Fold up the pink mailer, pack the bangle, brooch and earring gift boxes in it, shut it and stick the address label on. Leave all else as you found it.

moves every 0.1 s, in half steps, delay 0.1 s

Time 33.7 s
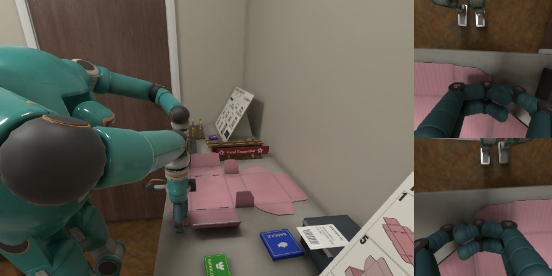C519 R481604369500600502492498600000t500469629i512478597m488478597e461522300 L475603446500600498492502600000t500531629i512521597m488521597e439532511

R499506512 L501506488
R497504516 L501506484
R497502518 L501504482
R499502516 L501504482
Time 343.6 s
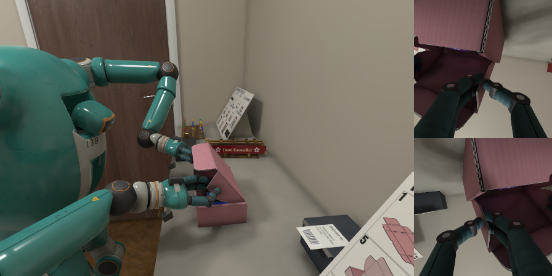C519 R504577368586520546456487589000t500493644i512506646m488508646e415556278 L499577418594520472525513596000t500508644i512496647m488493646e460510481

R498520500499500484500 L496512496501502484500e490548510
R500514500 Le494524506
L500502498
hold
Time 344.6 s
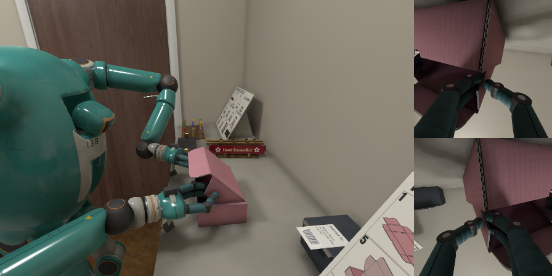C519 R503580368588510547454491588000t500493644i512506646m488507646e406565282 L498579418595509471528509596001t500511645i512494647m488492647e458520483

Lt500507500i500488499m500492500
Lt500509500i500490499
Lt500509501
Lt500502501i500497500
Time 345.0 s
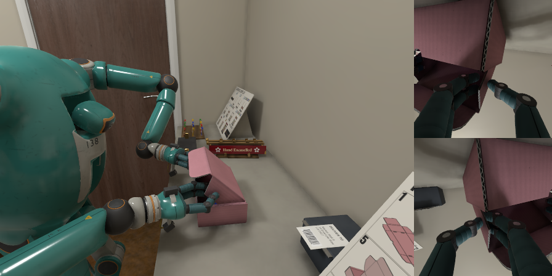C519 R503580368588510547454491588000t500493644i512506646m488508646e407565282 L498579418595509471528509596016t500518645i512485646m488485647e458520483

hold
L492500500t500497500m500499500
L476500497502498500500e491522514
Rt500519490i500479487 L460498500e483540527
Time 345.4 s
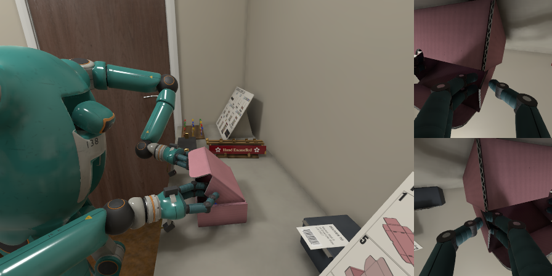C519 R503580368588510547454491588000t500493644i512506646m488508646e407565282 L496579417595509471528509596018t500519645i512483646m488483647e458520483

L449496510500498500500e474548539
L455494526e465540552
L470492549500498498500e465514560
L483492563e471488559
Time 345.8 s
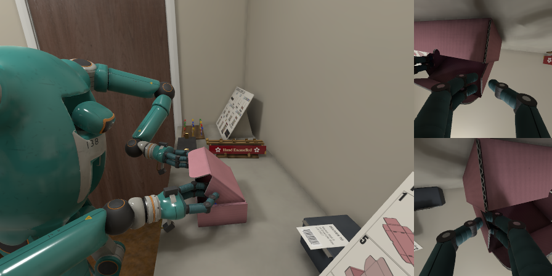C519 R503580368588510547454491588000t500493644i512506646m488508646e407565282 L487578421596510473526508596018t500518645i512483646m488483647e453529492

L487494567e471478559
L490496552e472486551
L495498524
hold
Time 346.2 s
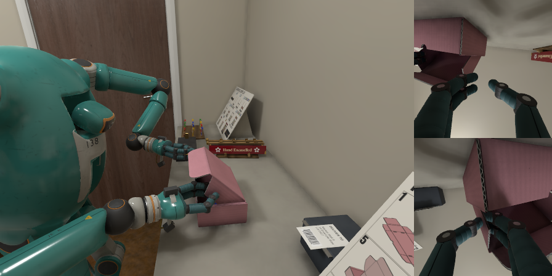C519 R503580368588510547454492588000t500493644i512506646m488507646e406565282 L484577433596509473526508596018t500518645i512483646m488483647e446526504

hold
hold
hold
L502496500506506498500t500495500i500505500m500505500
L502492500512510497500
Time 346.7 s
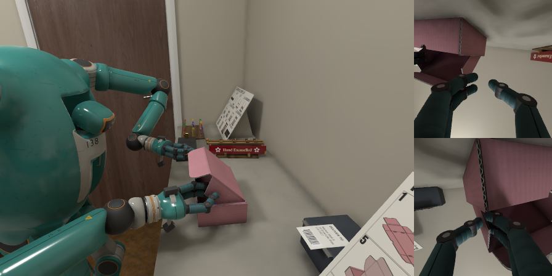C519 R503580368588510547454491588000t500493644i512506646m488507646e406565282 L484577433596509473526508596018t500518645i512483646m488483647e446526505

Rt500518491i500478487m500478487 L502486502520516495500m500505500
L500484502526520493500t500495500i500505500m500505500e493462520
L500482500528520491500t500495500i500505500m500505500e485466529
L502482500528520491500t500495500i500505500m500505500e478468533
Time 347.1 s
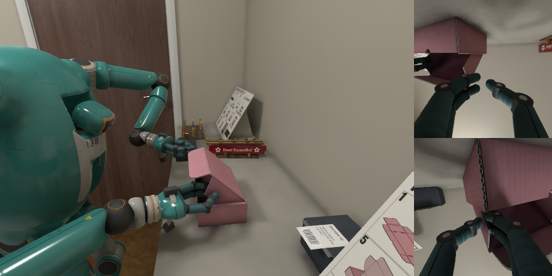C519 R503580368588510547454491588000t500493644i512506646m488507646e406565282 L484574433593510464537493593008t500513645i512488646m488488647e445519508

L502480500526522491500t500495500i500505500m500505500e474464533
L502482500526522491500t500497500i500502500m500503500e474464533
L502482500528522493500t500493497i500506498m500506498e472464531
L502482500528522493500t500483491i500513493m500514493e472464531
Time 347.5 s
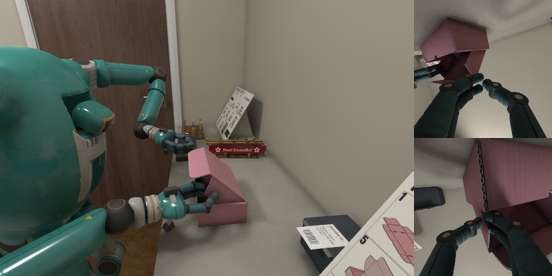C519 R503580368588510547454492588000t500493644i512506646m488507646e406565282 L484570433587513452549472582000t500507645i512493647m488493647e440512515

L502480500526522491500t500475484i500521489m500521489e473464527
L502482500526522491500e477460517
L502480500528520491500t500485491i500513494m500513493e483452511
L502482500528520491500t500492495i500507497m500507496e481458511
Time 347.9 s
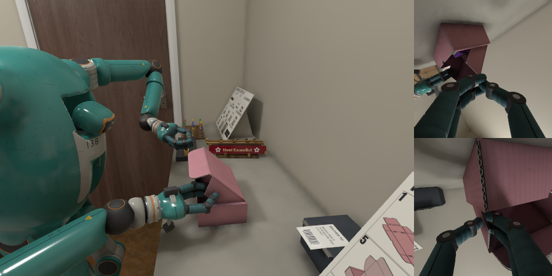C519 R503581368588510547454492588000t500493644i512506646m488507646e406565282 L484566433579519442559453565000t500501642i512498644m488498645e435504520

L502484498528522493500t500498499i500502499m500502499e477466513
L504480496528522491500t500504501i500497501m500498501
L502482492528520491500m500498501
L502482490526520493500e490462500
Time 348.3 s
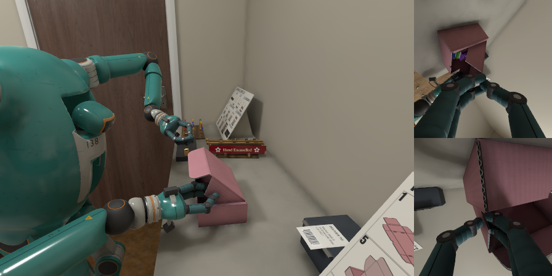C519 R503581368588510547454492588000t500493644i512506646m488507646e406565282 L484562432571527435564437543000t500503643i512497645m488497645e431495523

L505482488526522493500e490468500
L505484486528522491500e498462492
L505486480528520491500
L505484476528520491500
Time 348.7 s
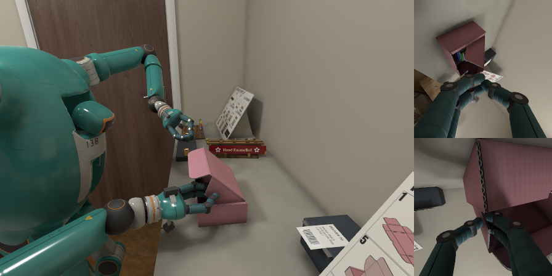C519 R503581368588510547454492588000t500493644i512506646m488507646e406565282 L484559429562537431565426518000t500505643i512495646m488496646e430487521

R502504498 L506488468528522493500
Rt500517492i500477486m500477487 L506488462528522493500i500501500
L508490458528520491500
L508488458528520491500
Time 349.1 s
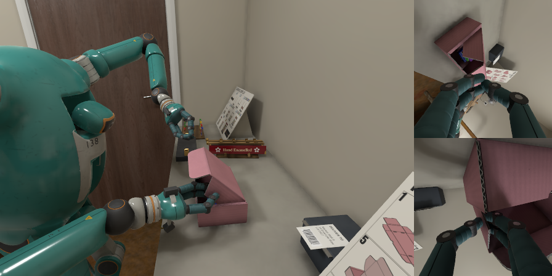C519 R503581368588510547454492588000t500493644i512506646m488507646e406565282 L485556423553549431561421492000t500505643i512495646m488496646e435475512

L508490458528520493500t500500501
L508488458528520491500
L506490458528520491500t500499500m500501500
L508490454526520491500t500499500
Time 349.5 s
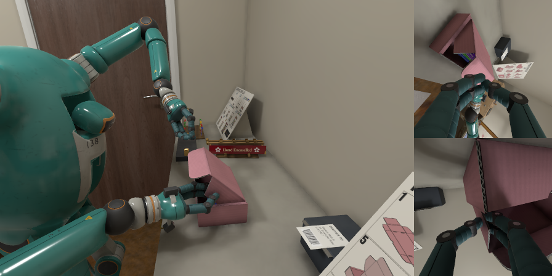C519 R503581368588510547454492588000t500492645i512506646m488507646e406565282 L487554414546560434553422466000t500505644i512496646m488496646e440462496

L511496440526520493500
L512504424524518493500
L514516413514512497500
L516524413
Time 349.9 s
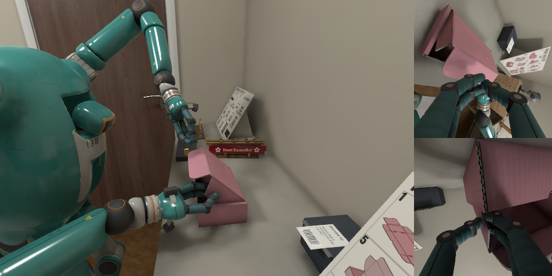C519 R503581368588510547454492588000t500492645i512506646m488507646e406565282 L488553401540570441542428444000t500505644i512496646m488496646e443453473

L513524431502500500500
L508516450t500499500
L503506474
hold
